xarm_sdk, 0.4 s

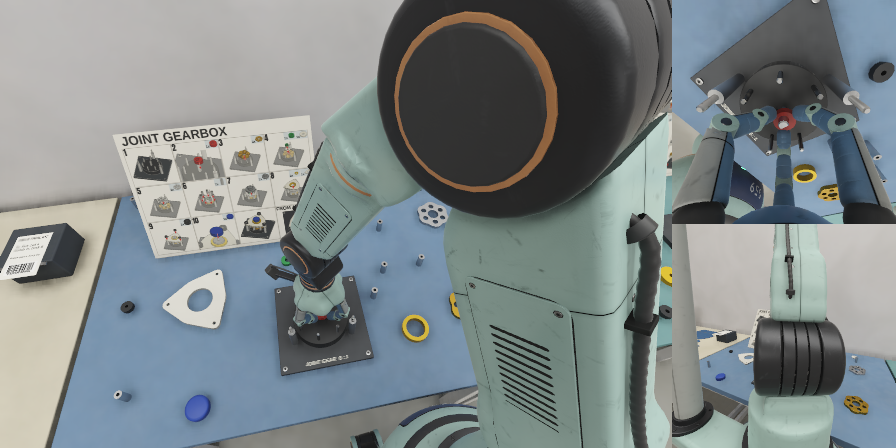R 298 181 63, 0 0 -100, 51 -86 0, 23, tips 0 -19 146, 17 10 147, -18 10 146. Base. Camera 43 197 700, 59 -11 -80, -18 -98 0
arm.set_servo_cartesian([298.0, 181.2, 63.0, -180.0, 0.0, 30.5])
arm.set_gripper_position(139)
arm.move_thumb(0.0, -18.6, 146.5)
arm.move_index(17.5, 9.7, 146.6)
arm.move_middle(-17.5, 10.0, 146.4)
base.move(0.0, 0.0, 0.0)

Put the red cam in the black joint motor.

arm.set_servo_cartesian([298.1, 181.3, 53.2, -180.0, 0.0, 30.5])
arm.set_gripper_position(49)
arm.move_thumb(0.0, -14.0, 145.3)
arm.move_index(12.2, 6.5, 144.5)
arm.move_middle(-12.1, 7.4, 144.0)
base.move(0.0, -0.1, 0.0)
